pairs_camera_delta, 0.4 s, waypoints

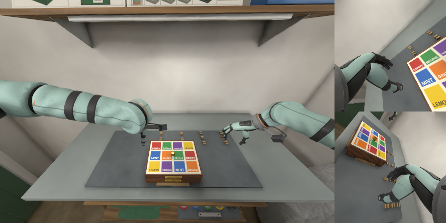R 296 127 501, 1 83 56, -84 -30 46, 50, tips 13 8 105, 20 70 106, 6 71 105. L -101 106 465, -4 84 54, 23 53 -81, 54, tips 13 -6 105, 20 -73 106, 5 -73 106. Base. Camera 539, -1 -83 -56

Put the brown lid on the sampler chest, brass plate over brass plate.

R: position x=+0 y=+0 z=+0 grip=-1 thumb thumb_x=+0 thumb_y=+0 thumb_z=+0 index index_x=+0 index_y=+0 index_z=+0 middle middle_x=+0 middle_y=+0 middle_z=+0 | L: position x=-34 y=+0 z=+2 rotation rx=-0.2 ry=-0.4 rz=+0.3 grip=+1 thumb thumb_x=+0 thumb_y=+0 thumb_z=+0 index index_x=+0 index_y=+0 index_z=+0 middle middle_x=+0 middle_y=+0 middle_z=+0 | base forward=+0 left=+0 turn_left=+0.0
